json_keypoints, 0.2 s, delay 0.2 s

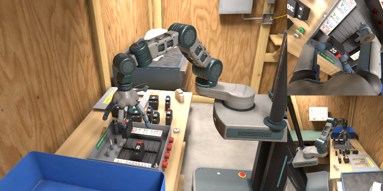R 569 259 137, 7 -1 -100, 11 99 0, 38, tips 0 -28 156, 98 0 155, 0 29 157, -97 0 156. Base. Camera 331 1069 704, 17 -87 -47, -99 -16 -6
{"arm": {"points": [560.7, 259.7, 256.6, 566.0, 230.4, 136.8, 572.5, 287.6, 137.0], "thumb": [0.0, -27.8, 155.9], "index": [98.0, 0.0, 155.3], "middle": [0.0, 28.8, 156.6], "ring": [-97.5, 0.0, 155.8]}, "base": [0.0, 0.0, 0.000]}

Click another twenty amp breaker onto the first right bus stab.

{"arm": {"points": [562.0, 259.1, 213.0, 567.3, 237.6, 93.1, 572.2, 280.2, 93.4], "thumb": [0.0, -10.4, 148.3], "index": [97.6, 0.0, 155.5], "middle": [0.0, -0.2, 141.7], "ring": [-97.4, 0.0, 155.8]}}
